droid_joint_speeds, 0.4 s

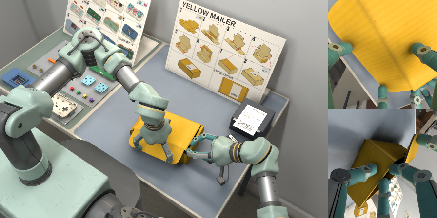R joints 48 55 -47 102 -85 85 90, 436 -163 67, -11 84 -53, -9 52 85, 21, tips 0 -18 146, 16 11 147, -14 11 147. L joints 99 3 -95 112 -123 104 84, 375 -64 84, 13 2 -99, 98 14 13, 103, tips 0 58 147, 52 -31 147, -52 -30 147. Torso joints 291. Base. Camera -108 -425 1015, 52 36 -78, 57 -82 0

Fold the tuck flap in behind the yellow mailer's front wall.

[0.00, 0.00, 0.00, 0.00, 0.00, 0.00, 0.00, 0.88, 0.000, 0.000, 0.000, 0.000, -0.004, -0.003, -0.005, -0.006, -0.003, 0.07, -0.11, -0.12, 0.19, -0.32, 0.04, 0.36, 0.26, 0.000, 0.000, 0.000, 0.000, 0.000, 0.000, 0.000, 0.000, 0.000, 0.000, 0.000, 0.000, 0.000]
